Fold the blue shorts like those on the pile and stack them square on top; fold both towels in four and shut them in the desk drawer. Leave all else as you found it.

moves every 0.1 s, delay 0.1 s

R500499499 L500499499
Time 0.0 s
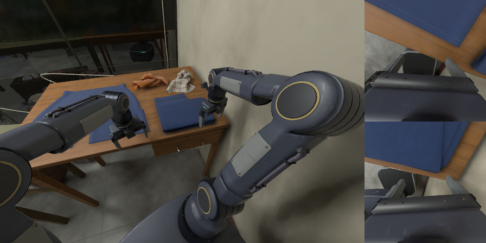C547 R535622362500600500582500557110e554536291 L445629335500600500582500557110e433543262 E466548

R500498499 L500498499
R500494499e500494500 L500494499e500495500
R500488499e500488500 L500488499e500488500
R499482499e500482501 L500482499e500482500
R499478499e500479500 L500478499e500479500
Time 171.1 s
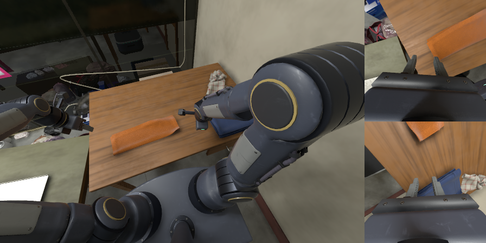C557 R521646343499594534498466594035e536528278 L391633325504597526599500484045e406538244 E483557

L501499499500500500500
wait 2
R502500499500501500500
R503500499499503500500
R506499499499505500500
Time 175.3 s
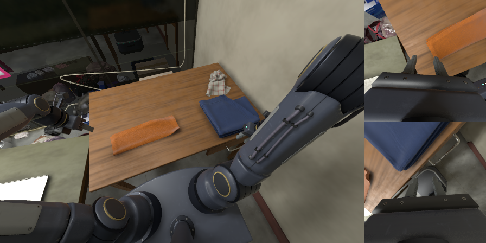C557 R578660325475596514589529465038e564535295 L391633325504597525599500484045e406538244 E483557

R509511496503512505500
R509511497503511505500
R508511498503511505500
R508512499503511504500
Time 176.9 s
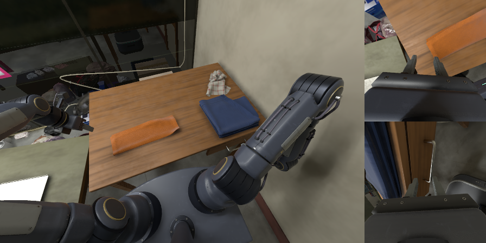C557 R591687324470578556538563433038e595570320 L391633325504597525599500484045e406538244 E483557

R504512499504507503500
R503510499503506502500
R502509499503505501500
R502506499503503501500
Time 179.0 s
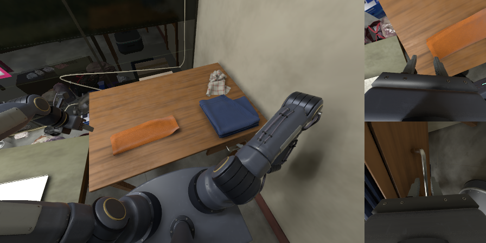C557 R590705333474571566525571434028e603592324 L391633325504597525599500484045e406538244 E483557

R500501501
hold
hold
R500499499500500500472
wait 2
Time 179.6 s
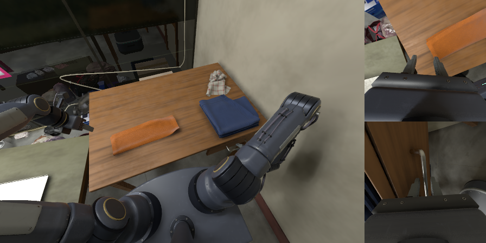C557 R590706334474571566525571434028e603592324 L391633325504597525599500484045e406538244 E483557

hold
hold
hold
hold
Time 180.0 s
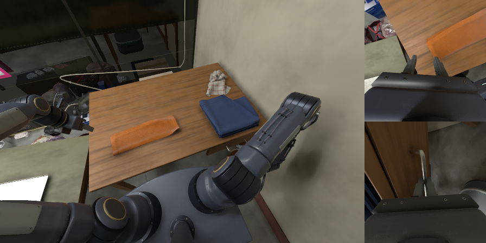C557 R590706334474571566525570434010e603592324 L391633325504597525599500484045e406538244 E483557

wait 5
R500499498
R501499496
R502499492
R504499488
R506499483
R507499480
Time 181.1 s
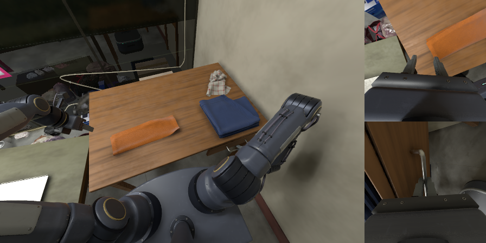C557 R591706332474570566525571435010e604593323 L391633325504597525599500484045e406538243 E483557

R507499479
R507499479
R507499479
R507499479
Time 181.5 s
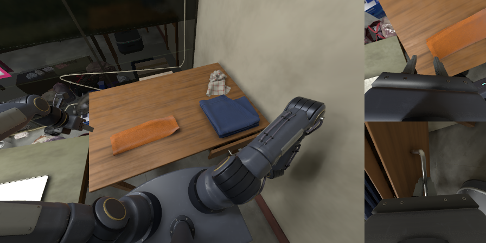C557 R593706326474570566525571435010e606595320 L391633325504597525599500484045e406538243 E483557

R507499481
R506499483499501499500
R505499486
R504499489
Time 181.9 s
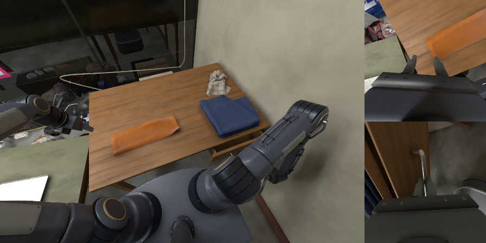C557 R595706321474570567525571435010e609596318 L391633325504597525599500484045e406538243 E483557

R503499491
hold
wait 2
R503499492
R503499491
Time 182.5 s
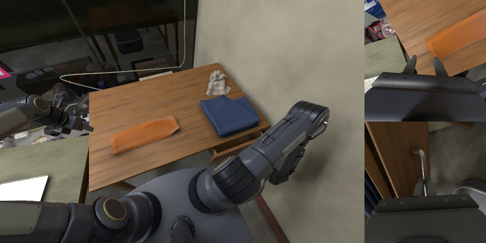C557 R595706320474570567525572435010e609596317 L391633325504597525599500484045e406538243 E483557

R504499489
R505499487
R505499485
R506499483
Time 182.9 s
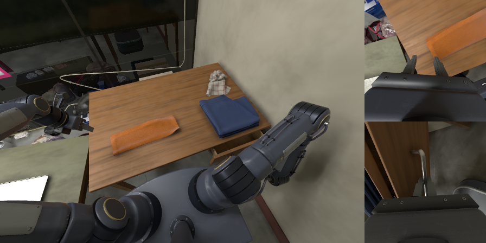C557 R596706319474570567525572435010e610597316 L391633325504597525599500484045e406538243 E483557

R506499482
R507499480
R508499479
R508499478e505505493
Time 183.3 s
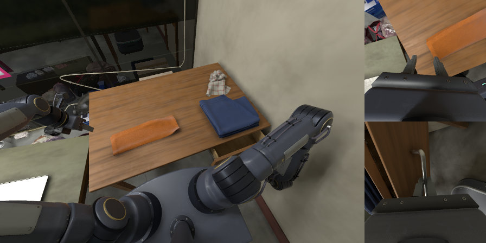C557 R598706314474570567525572435010e612598314 L391633325504597525599500484045e406538243 E483557

R508499477
R509499477
R509499475
R510499474
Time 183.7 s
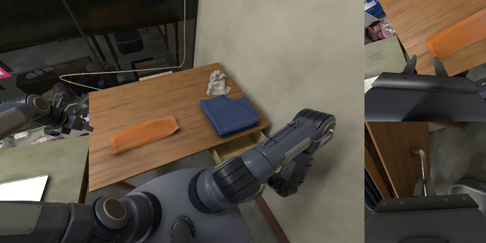C557 R600706308474570567525572435010e614600311 L391633325504597525599500484045e406538243 E483557

R510499474
R510499475
R510499474
R510500474
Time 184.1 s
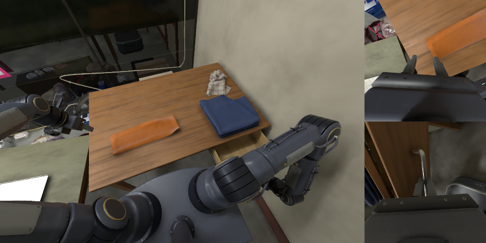C557 R603706300474570567525572435010e617602306 L391633325504597525599500484045e406538243 E483557

R510500474
R510500475
R509500476
R509500476
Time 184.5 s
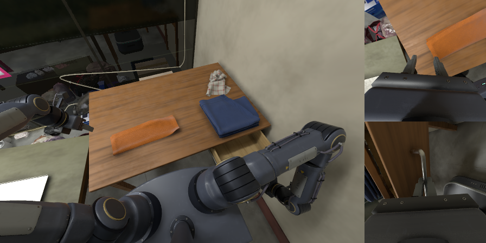C557 R606706292474570567525572435010e620604301 L391633325504597525599500484045e406538244 E483557

R509500477e504506491
R509500477
R508500479
R508500479
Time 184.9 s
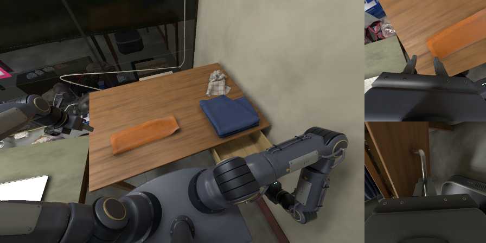C557 R609707285474570567525572435010e622607297 L391633325504597525599500484045e406538244 E483557

R508500481
R507500483
R506500485
R506500486
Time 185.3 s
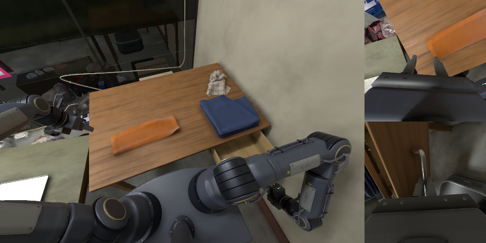C557 R611707280474569567525572435010e623608293 L391634325504597525599500484045e406538244 E483557

R505500488
R504500490
hold
hold
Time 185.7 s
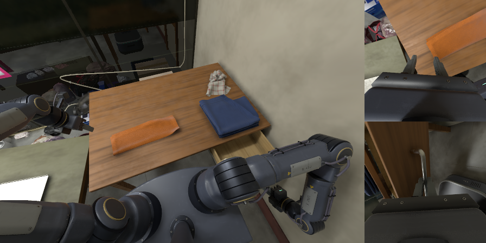C557 R612707278474570567525572435010e623609291 L391634325504597525599500484045e406538244 E483557

hold
R503500495498501499510
R502500496498501499520
R502500497
R501499498499500499522
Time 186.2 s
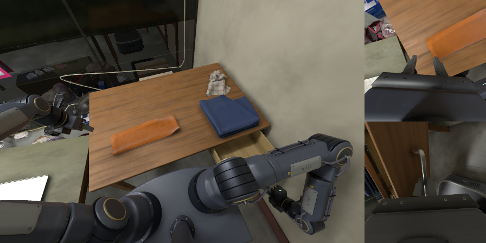C557 R612707277474571566525571434018e623609292 L391633325504597525599500484045e406538244 E483557

R500497499
R501495496
R502492492499501500500
R503489489
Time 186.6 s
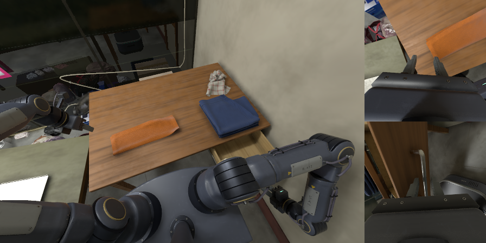C557 R612705276475571566526570434033e623607292 L391633325504597525599500484045e406538244 E483557

R503486488498500499500
R503484488498500499503
R502484491498500499500
R501484493498500499505
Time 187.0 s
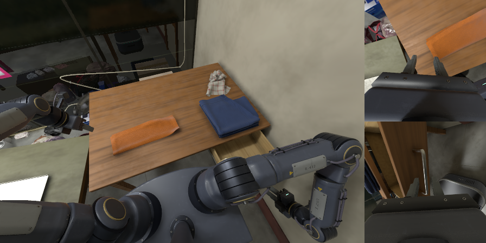C557 R614699272476573564526568432033e623603290 L391633325504597525599500484045e406538244 E483557

R500483497497499499500e496488507
R499482499496498499500
R498480501494497498500
R497479501493497497504
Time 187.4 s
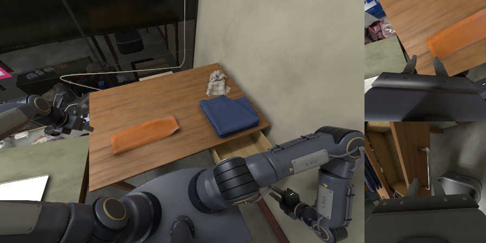C557 R614692270476577559529564429038e621597293 L391634325504597525599500484045e405538244 E483557

R497478501493496497500
R497477502493495497500
R496477503492494496500
R495478503491494496503e477472522
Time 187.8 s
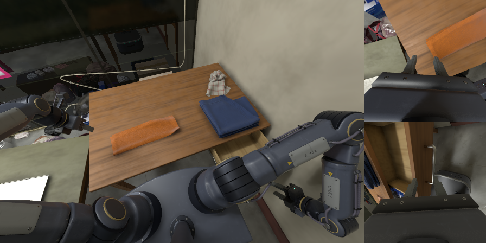C557 R613682271477584549537554424042e615585300 L391634325504597525599500484045e405538244 E483557

R495479503492494496500e476474520
R495479504493493496500e475473517
R494481507493492496500
R492481511493492496505
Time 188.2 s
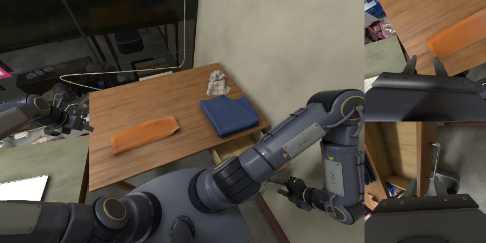C557 R610673273479591536547542422045e605572308 L391633325504597525599500484045e406538244 E483557

R489482516493491495500
R486481520493489495500
R485482523493489495500e449460503
R485483524494489495500e448456487
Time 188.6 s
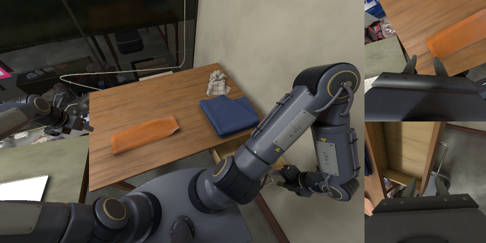C557 R605665280481596523561530426050e588558315 L391633325504597525599500485045e406538244 E483557

R485485524495489495505e450462484
R485487523496490495500e454481501
R486487524496490496500e453494517
R484486527495489495500e446500522 L500500500
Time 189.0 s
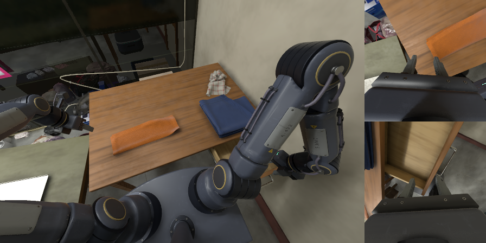C557 R599659291486598513573519435055e567543312 L391633325504597525599500485045e406538244 E483557

R482486530495488494504e438505522
R481485532496488494500e436509518
R482486530497488495500e440510511
R484488527498489495500
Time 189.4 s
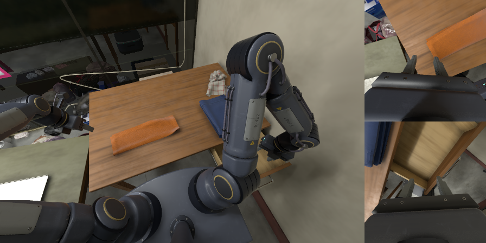C557 R592653304494600504585507448059e541545321 L391634325504597525599500485045e406538244 E483557

R487491522498491496500
R490492517499494497500
R494495511499496498500
R497498506
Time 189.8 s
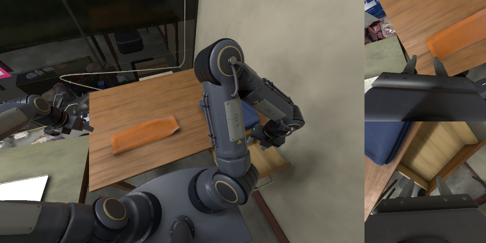C557 R586649313500600500591501458059e522549321 L391634325504597525599500484045e406538244 E483557

R499499502500499500500
hold
hold
hold
hold
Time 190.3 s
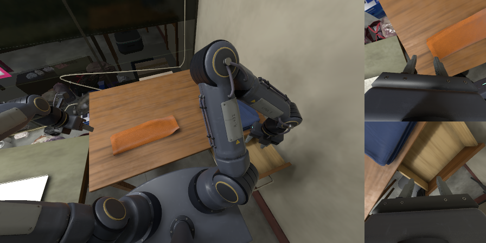C557 R586648314500600500591500459059e519550321 L391634325504597525599500484045e406538244 E483557

R501500499
hold
R501500499
R501500499
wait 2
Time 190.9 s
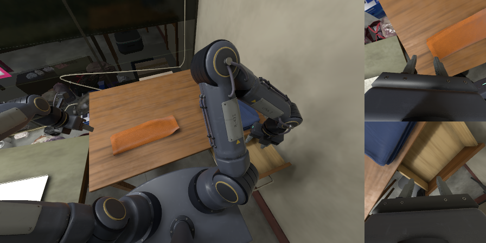C557 R586648314500600500591500459059e520549321 L391634325504597525599500484045e406538244 E483557

R497500500500499500500
R493500502500499500503
R487499504500498500500
R481498506500496500500e476505493
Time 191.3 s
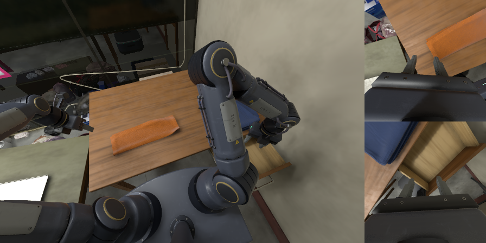C557 R584649315500600500592500460059e518550320 L391634325504597525599500484045e406538244 E483557

R475498508500495500500e469507490
R471498510501495500500e465507485
R466498511501494500500
R462498512500493500503
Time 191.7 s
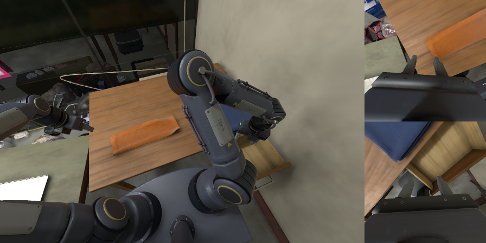C557 R572648319500600500594500467062e505552316 L391634325504597525599500484045e406538244 E483557

R459498513500492501500
R457498514500492501500e462513468
R455498515500492501500e463516466
R454498515500491500500e467515463
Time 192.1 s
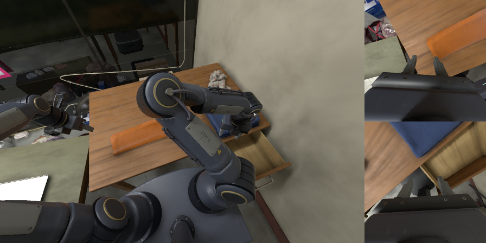C557 R554647325500600500598500478065e488557303 L391634325504597525599500484045e406538244 E483557

R454498514500491500500e474513463
R454498514500491501503e478513465
R455499513501492501500e483512469
R456499512501493501500e486511472
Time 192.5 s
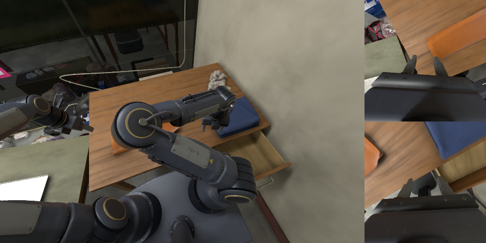C557 R534646331501600500600499492065e476563287 L391633325504597525599500484045e406538244 E483557

R460499510500493501500e489510476
R462499509500493501500e492509480
R463500508500493501500e493508482
R462502507500494501500e494509484
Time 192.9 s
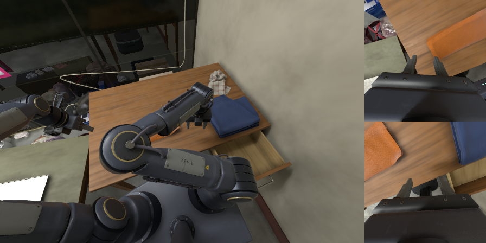C557 R515646335501600500600499502068e470569275 L392634325504597525599500484045e406538244 E483557

R462504506500494501500e494510485
R459505505500493501500e494510486
R457507505500493500500e494511487
R456508505500494500500e494512489
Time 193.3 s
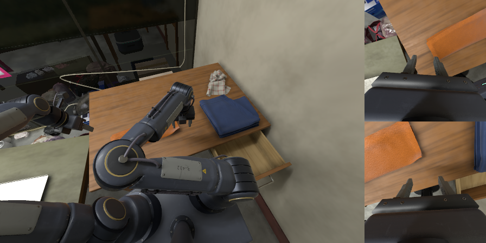C557 R497648338501600500599499512068e468573269 L392633325504597525599500484045e406538244 E483557

R456509505500494501500e494512492
R455510505500493501500e494513494
R456511504501493501500e495513496
R457511503501493501500e495513497
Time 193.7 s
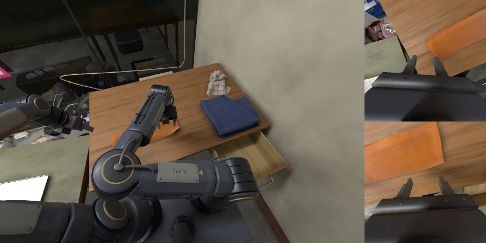C557 R478653340501600500598499522068e465579265 L392634325504597525599500484045e406538244 E483557

R460510503500494501500e496510501
R462510503500495501503e496511503
R467509503500495501500e496511504
R470508502500495500500e496510504
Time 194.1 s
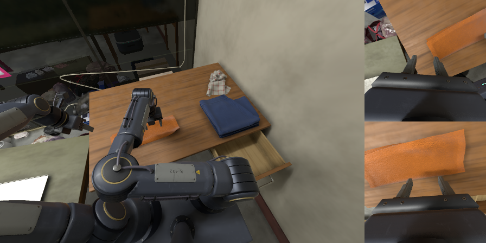C557 R460657342500600500595500530068e463584264 L392633325504597525599500484045e407538244 E483557

R475507502500496500500e497509504
R479506502500497501500
R487504501
R492502500501499501500
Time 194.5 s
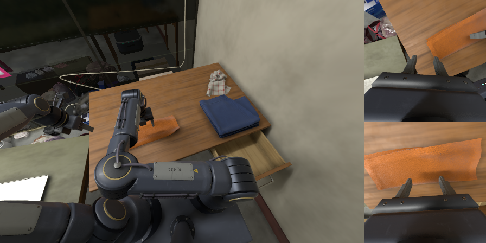C557 R450660343500600499594500535071e462588266 L392633325504597525599500484045e407538244 E483557

R497501499
hold
R501499500500500500500
hold
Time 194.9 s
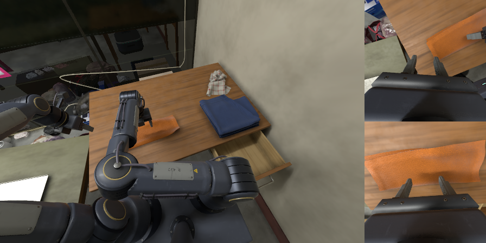C557 R448661342500600500593500536071e462588266 L392633325504597525599500484045e407538244 E483557

hold
hold
hold
R502499500
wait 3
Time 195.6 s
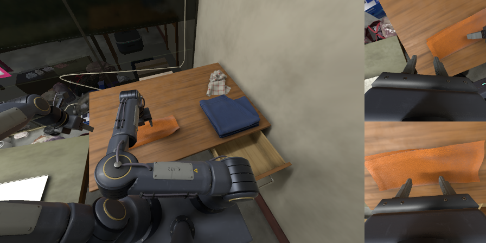C557 R448661343500600500593500536071e462588267 L392633325504597525599500484045e407538244 E483557

Re503490502
Re509473509
R502499499e514463515
Re518460519
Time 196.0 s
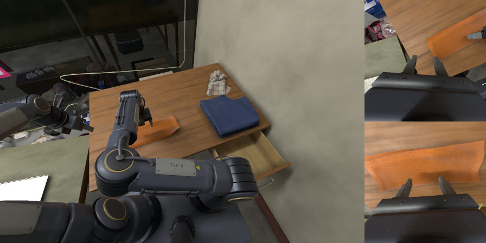C557 R448661343500600500593500536071e463583268 L392633325504597525599500484045e407538244 E483557

Re520463521
Re521466524
Re521471524
Re522475526
